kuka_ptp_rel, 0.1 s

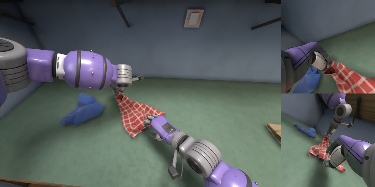R joints 31 29 -33 128 23 -43 6, 434 7 58, 36 37 -86, 64 57 52, 29, tips 15 27 124, 21 70 125, 4 72 125, -13 73 122. L joints 123 32 -116 93 50 -78 110, 615 190 88, 7 8 -99, -79 -61 -10, 0, tips 16 -45 122, 20 -58 125, 4 -59 125, -13 -54 121. Torso joints 408. Base. Head 8 42. Camera 177 12 495, 74 10 -67, 14 -99 0

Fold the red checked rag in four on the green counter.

R: PTP_REL {A1 0.17, A2 -1.14, A3 -0.66, A4 -1.60, A5 -0.89, A6 0.97, A7 -0.43}
R: GRIP(34.4)
R: SET_ring({ring_x 0.0, ring_y -1.6, ring_z 0.0})
